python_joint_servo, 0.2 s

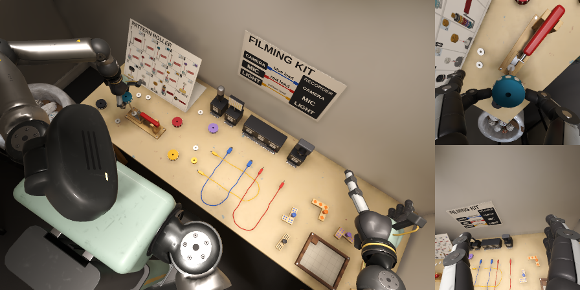R joints 87 133 -58 128 -41 20 -154, 399 -535 600, 92 9 -39, 2 -98 -20, 126, tips 0 -75 145, 23 74 147, 0 74 147, -23 74 147. L joints 94 70 -112 111 -70 -9 156, 452 399 175, 7 3 -100, -89 -44 -8, 49, tips 0 35 134, 23 -79 145, 0 -31 131, -23 -78 144. Torso joints 859. Base. Camera 64 -264 1217, 36 17 -92, 52 -86 4
right.servo_j([1.522, 2.318, -1.018, 2.237, -0.718, 0.344, -2.695])
right.gripper.move(0.126)
right.move_thumb(0.000, -0.075, 0.145)
right.move_index(0.023, 0.074, 0.147)
right.move_middle(0.000, 0.074, 0.147)
right.move_ring(-0.023, 0.074, 0.147)
left.servo_j([1.634, 1.227, -1.947, 1.939, -1.227, -0.163, 2.716])
left.gripper.move(0.049)
left.move_thumb(0.000, 0.035, 0.134)
left.move_index(0.023, -0.079, 0.145)
left.move_middle(0.000, -0.031, 0.131)
left.move_ring(-0.023, -0.078, 0.144)
torso.move(0.859)
base.move(0.000, 0.000, 0.000)

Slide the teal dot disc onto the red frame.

right.servo_j([1.523, 2.319, -1.018, 2.238, -0.718, 0.345, -2.695])
left.servo_j([1.600, 1.289, -1.943, 1.934, -1.126, -0.135, 2.637])
left.gripper.move(0.034)
left.move_thumb(0.000, 0.030, 0.133)
left.move_middle(0.000, -0.024, 0.129)
